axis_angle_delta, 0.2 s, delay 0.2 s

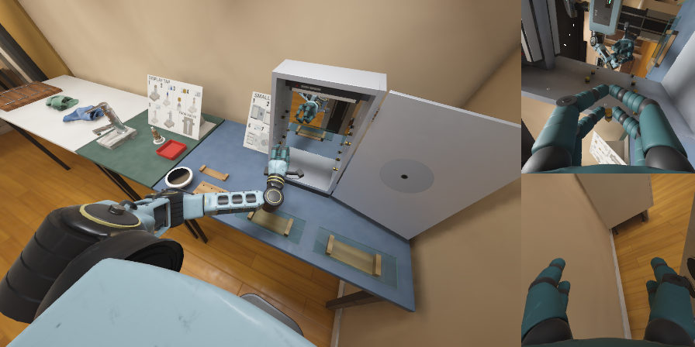R -76 -239 616, -89 -22 -40, -1 89 -46, 112, tips 19 -66 131, 19 66 131, -19 66 131, -19 -66 131. L 605 221 1028, 95 29 13, 18 -18 -97, 0, tips 19 7 130, 19 -6 130, -19 -11 132, -19 13 132. Base. Camera 119 39 1478, 56 33 -76, 50 -87 0

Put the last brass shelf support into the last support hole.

right position: 0.0 0.0 0.0; rotation: -1.00 -0.09 -0.03 0.1; index: 0.0 0.0 0.0; middle: 0.0 0.0 0.0
left position: 4.3 -0.6 6.3; rotation: 0.71 0.70 -0.06 14.0; gripper: 0.0; thumb: 0.0 -0.1 -0.1; index: 0.0 0.3 -0.1; middle: 0.0 0.8 -0.3; ring: 0.0 -0.7 -0.3
base: 0.0 0.0 0.0
